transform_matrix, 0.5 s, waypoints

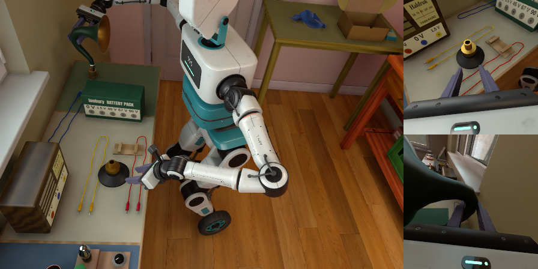R 533 -374 305, 67 68 -31, 73 -67 12, 34. L 435 234 77, 45 -55 -71, -77 -64 0, 48. Base. Camera 552 933 1081, -32 -60 -73, -92 37 11
right matrix: 0.127 0.734 0.667 0.533 0.306 -0.668 0.678 -0.374 0.944 0.118 -0.309 0.305; gripper: 0.034
left matrix: 0.452 -0.769 0.452 0.435 -0.542 -0.640 -0.545 0.234 0.708 0.001 -0.706 0.077; gripper: 0.048
base: 0.000 0.000 0.000

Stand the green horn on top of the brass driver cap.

right matrix: 0.108 0.759 0.642 0.542 0.313 -0.639 0.703 -0.180 0.944 0.125 -0.307 0.320; gripper: 0.024
left matrix: 0.452 -0.769 0.453 0.435 -0.542 -0.639 -0.546 0.234 0.709 0.001 -0.705 0.077
